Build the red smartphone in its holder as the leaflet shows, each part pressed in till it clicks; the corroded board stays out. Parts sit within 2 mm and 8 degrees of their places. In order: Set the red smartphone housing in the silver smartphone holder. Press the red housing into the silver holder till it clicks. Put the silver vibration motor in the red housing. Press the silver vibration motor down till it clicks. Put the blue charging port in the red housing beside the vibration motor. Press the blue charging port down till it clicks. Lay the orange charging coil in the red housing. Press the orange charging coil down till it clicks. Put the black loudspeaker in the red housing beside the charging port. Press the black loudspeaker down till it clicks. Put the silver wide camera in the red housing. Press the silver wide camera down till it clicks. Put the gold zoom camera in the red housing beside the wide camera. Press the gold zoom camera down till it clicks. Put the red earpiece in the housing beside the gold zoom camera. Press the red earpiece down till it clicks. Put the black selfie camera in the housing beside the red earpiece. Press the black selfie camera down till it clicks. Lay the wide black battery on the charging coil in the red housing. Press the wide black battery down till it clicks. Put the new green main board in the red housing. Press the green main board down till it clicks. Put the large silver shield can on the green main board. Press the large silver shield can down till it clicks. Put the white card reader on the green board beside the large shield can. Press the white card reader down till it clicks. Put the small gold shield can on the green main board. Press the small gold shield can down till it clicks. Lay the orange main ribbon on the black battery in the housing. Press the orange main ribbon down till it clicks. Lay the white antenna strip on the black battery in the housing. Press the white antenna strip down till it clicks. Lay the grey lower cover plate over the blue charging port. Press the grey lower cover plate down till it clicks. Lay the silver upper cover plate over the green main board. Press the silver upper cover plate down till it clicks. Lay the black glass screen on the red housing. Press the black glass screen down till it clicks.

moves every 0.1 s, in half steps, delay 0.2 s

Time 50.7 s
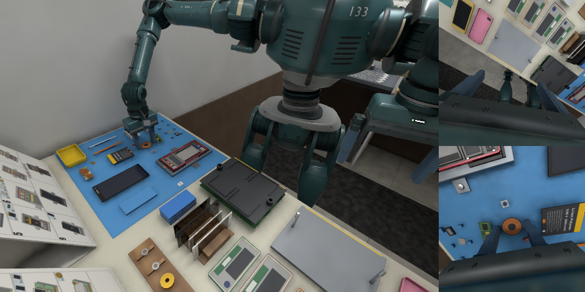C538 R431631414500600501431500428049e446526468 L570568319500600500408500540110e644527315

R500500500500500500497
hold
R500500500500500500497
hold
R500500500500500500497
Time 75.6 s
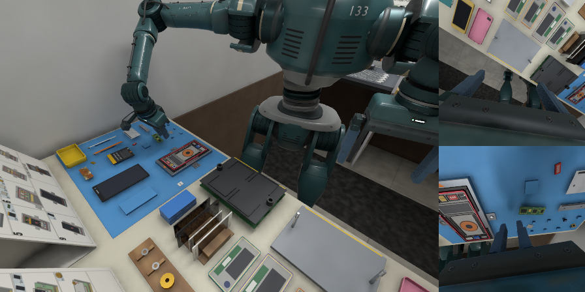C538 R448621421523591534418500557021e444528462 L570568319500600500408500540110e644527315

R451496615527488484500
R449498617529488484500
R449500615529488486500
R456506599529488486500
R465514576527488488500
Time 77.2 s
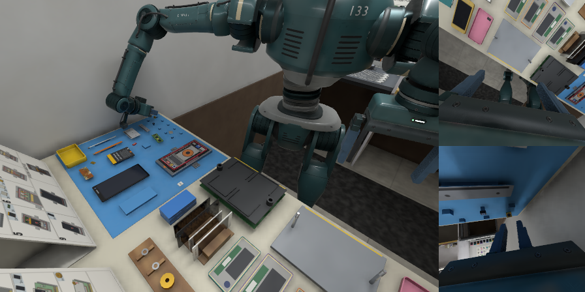C538 R427625468533558574409499541021e443533458 L570568319500600500408500540110e644527315

R500516500
R498512500
R500506500
R500502500
R500502500500498500497
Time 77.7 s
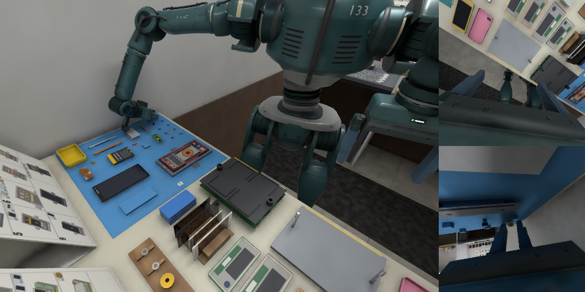C538 R427630468531561573408500539021e442534455 L570568319500600500408500540110e644527315

hold
R500500500500500500497
R500500500500500500497
R500500500500500500497
R500500500500500500497
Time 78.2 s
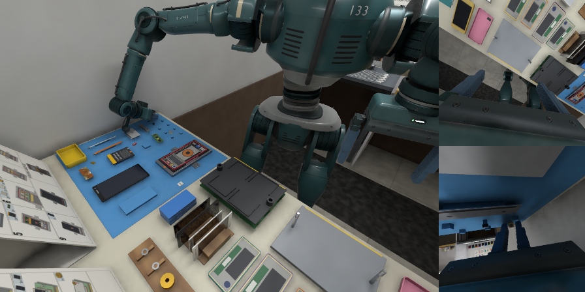C538 R427630468531561573408500539015e442534455 L570568319500600500408500540110e644527315

R500500500500500500497
R500500500500500500497
hold
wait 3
R500486498496502502500
R502472494492504504500
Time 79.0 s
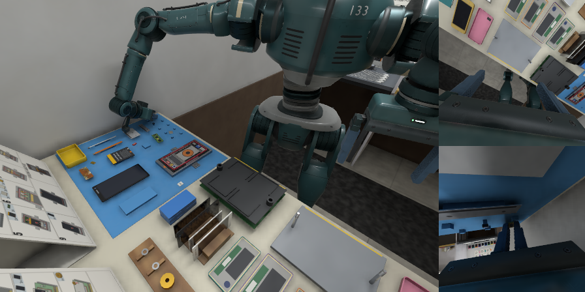C538 R427630468530561573408500539010e442534455 L570568319500600500408500540110e644527315

R509460477484508507500
R521456451477510511500
R535466420473512514500
R547482395473512514500
R549494381473512514500
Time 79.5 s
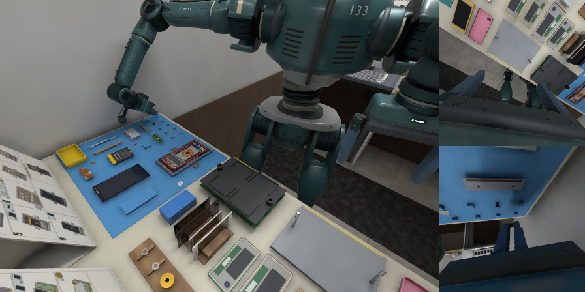C538 R431621460530573562410499544010e445527466 L570568319500600500408500540110e644527315

R549502381473514514500
R549504381473514514500
R549504381475512516500
R549504381475512518500
R549504381475512518500
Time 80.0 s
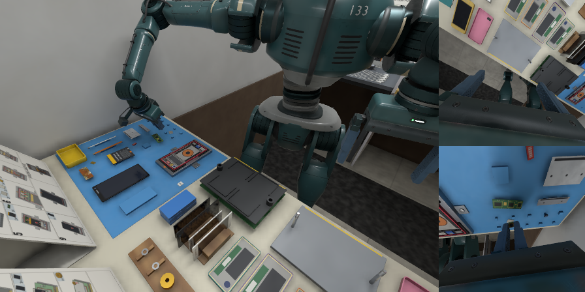C538 R444621428524590538416499555010e445526467 L570568319500600500408500540110e644527315

R549506381475514516500
R547508385475514518500
R538514400475512520500e485510443
R529518420477512519500e491512447
R515522449481510515500e496512468
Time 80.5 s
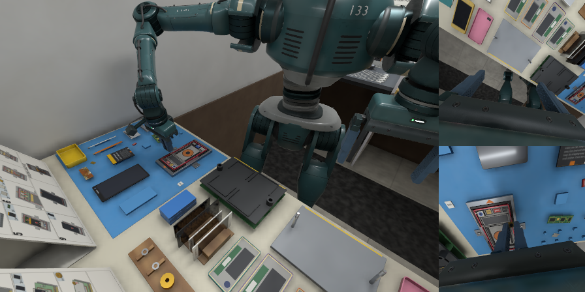C538 R458622396510599513423499564010e441530455 L570568319500600500408500540110e644527315

R507522478487506511500
R500514494494504506500
hold
hold
hold
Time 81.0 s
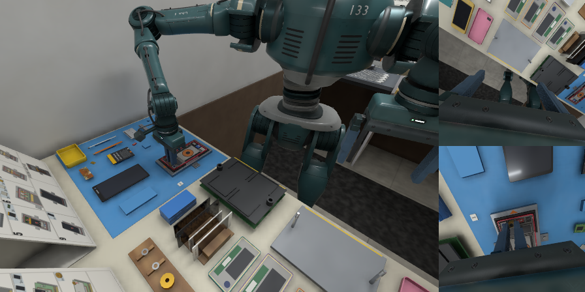C538 R461627386500600501428499569010e440532447 L570568319500600500408500540110e644527315

R500500500
hold
R500502500
R500506500
hold
R500504500
hold
R500500500500500500505
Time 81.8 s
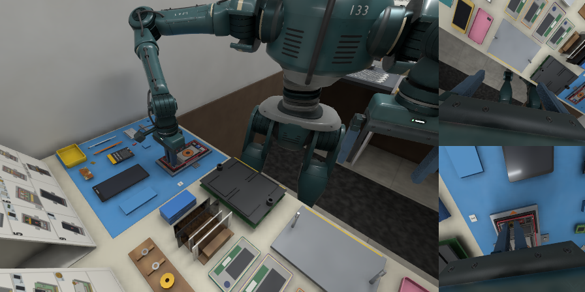C538 R461628386500600501428499569010e440533446 L570568319500600500408500540110e644527315

hold
hold
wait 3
R500498500
R500494500
R498494500
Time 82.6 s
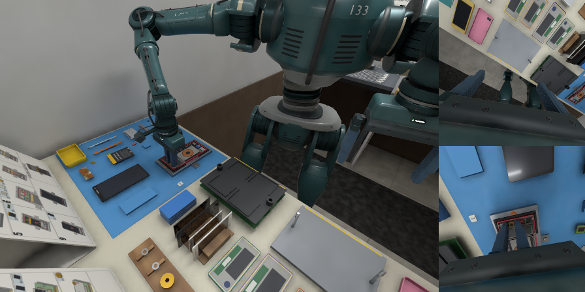C538 R461628386500600501428499569015e440533446 L570568319500600500408500540110e644527315

R496498500
R494500500
R494500500
hold
hold
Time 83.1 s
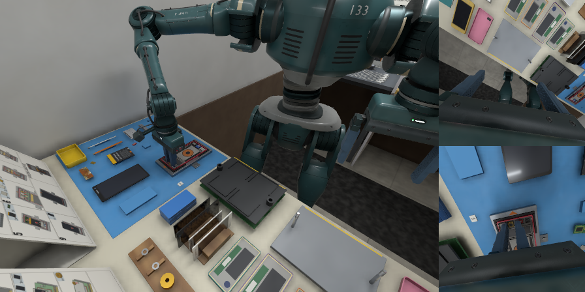C538 R460627386500600501428499569015e440532447 L570568319500600500408500540110e644527315

R500500500500500500485
hold
hold
hold
hold
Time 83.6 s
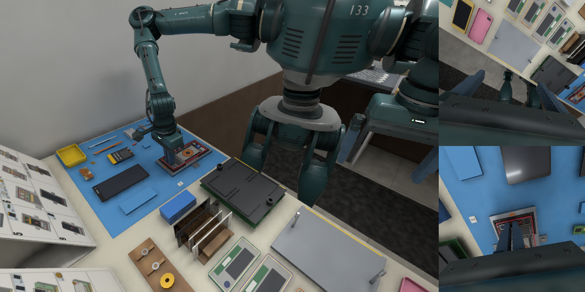C538 R460627386500600501428499569000e440532447 L570568319500600500408500540110e644527315

R500502500
R500504500
R500506500
R500506500
R500512500
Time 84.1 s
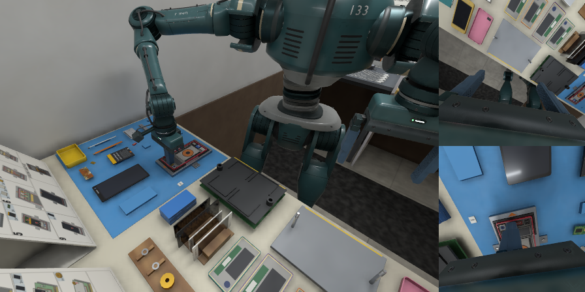C538 R460628386500600501428499569000e440532447 L570568319500600500408500540110e644527315

R500520500
R500524500
R500528500500500500500
hold
R500530502
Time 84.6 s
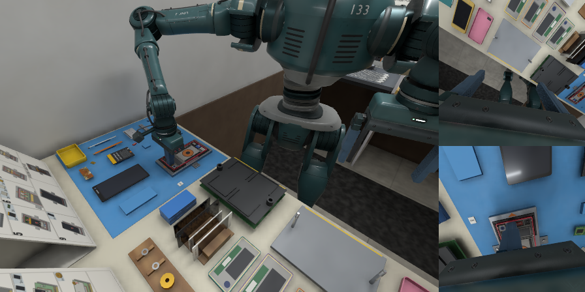C538 R460628386499600500428499569000e440533446 L571568320499600500408500540110e644527315

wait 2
R500508500
R500490502
R500476502500508500500
R496470506498518500526
R475476518500534500500
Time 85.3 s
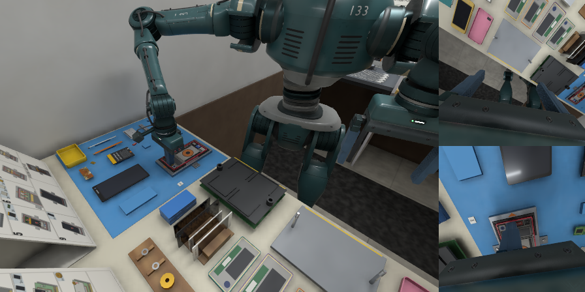C538 R460628386500600501428499569000e440533447 L570568319500600500408500540110e644527315

R452484535500550500500
R433488550500556500500
R420494561500556500500
R416498565500556500500
R414500565500558500500
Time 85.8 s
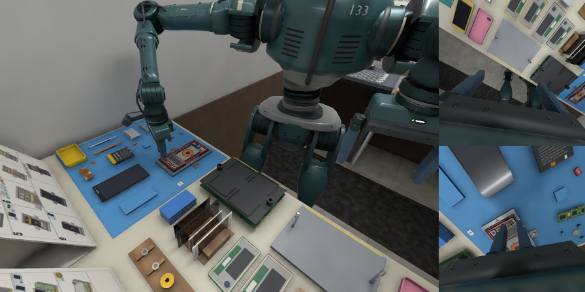C538 R450622394500600501457499590025e442529458 L570568319500600500408500540110e644527315

R416504565500558500500
R418508563500556500500
R431514552500556500500e509500515
R445522541500554502500e504504504
R466524524500542502500e498504496
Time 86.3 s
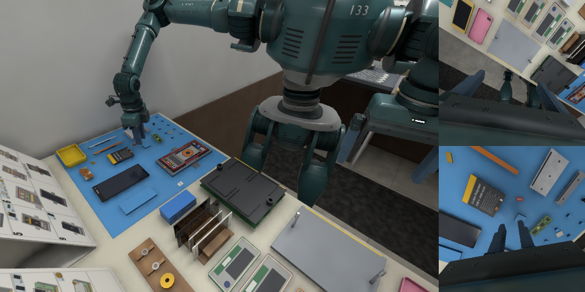C538 R427622411500600501510499599026e447525470 L570568319500600500408500540110e644527315

R485520511500528500500e497502490
R496512504502514500500e496502492
Re500502496
R500500500500500500500
hold
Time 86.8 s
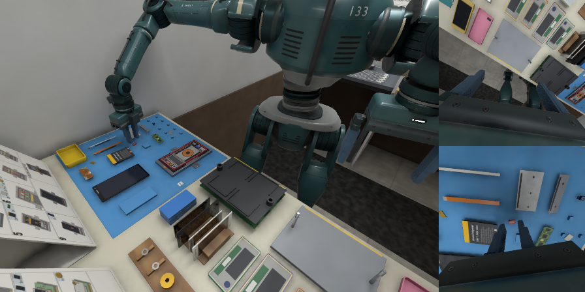C538 R419627417500600501543499590026e446525469 L570568319500600500408500540110e644527315

hold
R500514498
R500528498
R500526500500502500500
R502516500
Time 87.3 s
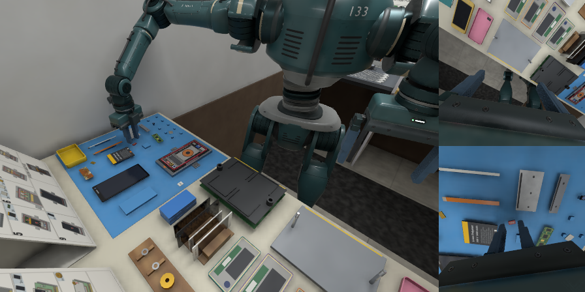C538 R419628417500600501543499590026e446526469 L570568319500600500408500540110e644527315

hold
R500502500
hold
R500500500500500500497
R500500500
R500500500500500500497
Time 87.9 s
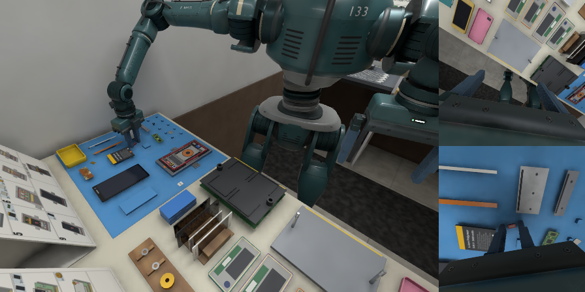C538 R419632417500600501544499590026e445527466 L570568319500600500408500540110e644527315

hold
R500500500500500500497
hold
R500500500500500500497
hold
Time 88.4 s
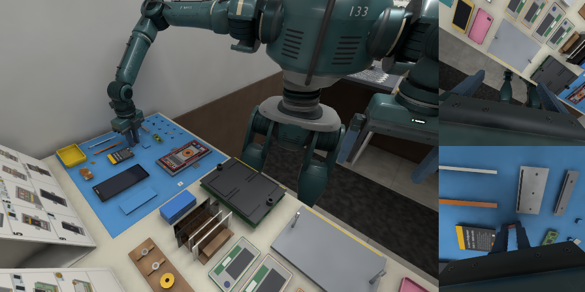C538 R419632417500600501544499590017e445527466 L570568319500600500408500540110e644527315

R500500500500500500497
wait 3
R500490500500496500500
R502476498500490500500
R515462489500470500500
R531454478500450500500
R555462459500442500500
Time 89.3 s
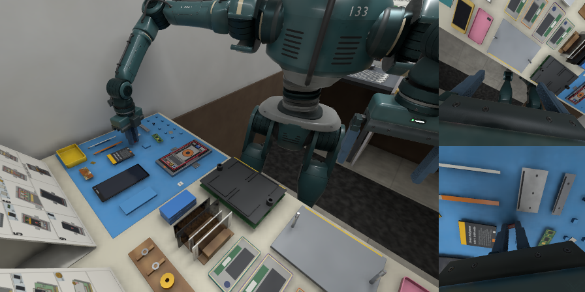C538 R419629417500600501538499592015e446526468 L570568319500600500408500540110e644527315

R576476445500440500500
R584490437500440500500
R586498437500440500500
R586502437500440500500
R582506439502442500500e478518441
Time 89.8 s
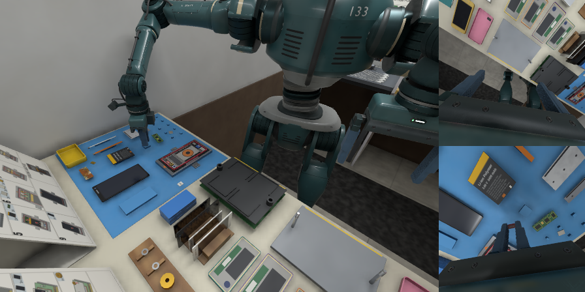C538 R437622404500600500484500599015e446526468 L570568319500600500408500540110e644527315

R571514446500442500500e480516437
R557520457500444498500
R532522476500456498500
R513520491500470500500
R504512498500484500500
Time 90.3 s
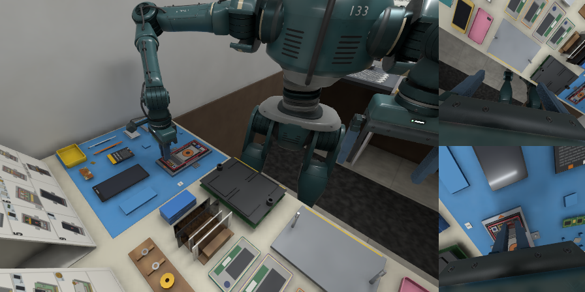C538 R456625390500600501435499576015e441530453 L570568319500600500408500540110e644527315

hold
hold
R500504500
R500506500
R500506500
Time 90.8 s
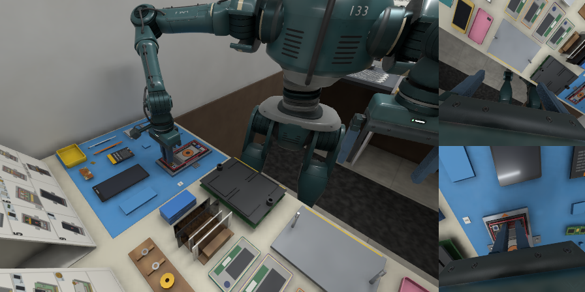C538 R457627389500600501428499569015e441531450 L570568319500600500408500540110e644527315

hold
hold
R500500500500500500505
hold
hold
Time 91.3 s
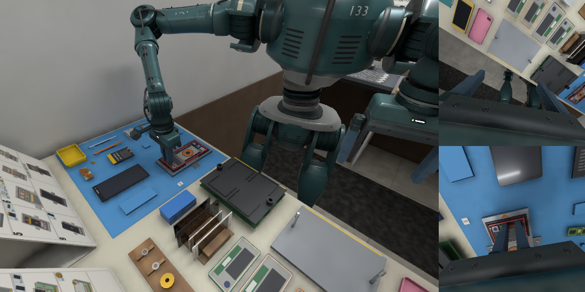C538 R457628389500600501428499569015e441532450 L570568319500600500408500540110e644527315

hold
hold
hold
R500498500
R500496500
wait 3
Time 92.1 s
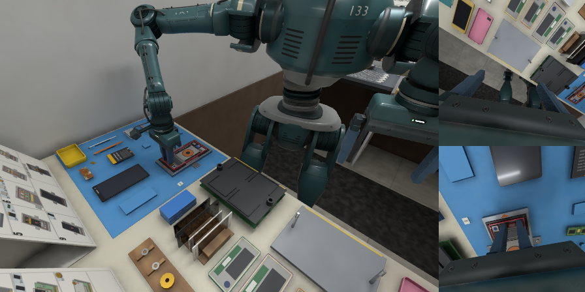C538 R457628389500600501428499569020e441532450 L570568319500600500408500540110e644527315

R500500500500500500480
hold
hold
hold
hold
R498502500
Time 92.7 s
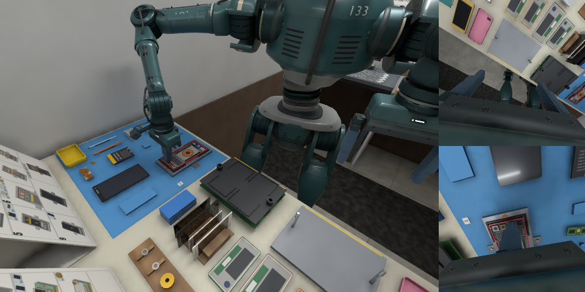C538 R457628389500600501428499569000e441532450 L570568319500600500408500540110e644527315

hold
R500504500
R502506500
R500512500
R500520500
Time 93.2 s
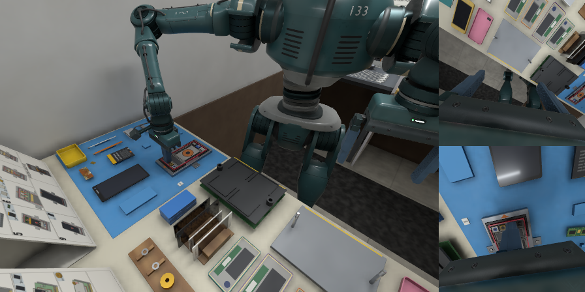C538 R457628389500600501428499569000e441532450 L570568319500600500408500540110e644527315

R500524500
R500528500
hold
hold
R500508500
R500488502
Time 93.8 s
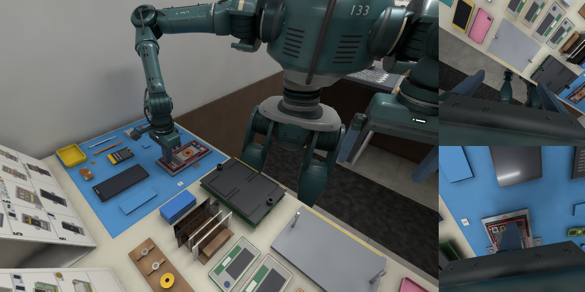C538 R457629389499600501428499569000e440532449 L571568320499600500408500540110e644527315

R500474504
R497468510498500500518
R486476531
R474484559
R465490586
